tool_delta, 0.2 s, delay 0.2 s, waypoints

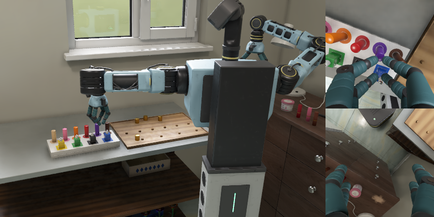R 459 430 1686, 0 100 0, -88 0 48, 112, tips 19 -66 131, 19 66 131, -19 66 131, -19 -66 131. L -280 662 1511, 0 100 0, 70 0 71, 6, tips 18 12 130, 19 -10 130, -19 -10 131, -19 11 131. Base. Camera 1552, 1 36 93, 100 -3 0

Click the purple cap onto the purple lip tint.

R499499500500500500500r500500500 L500499514500500501495t500494500i500505500m500506500r500494500 B500500500
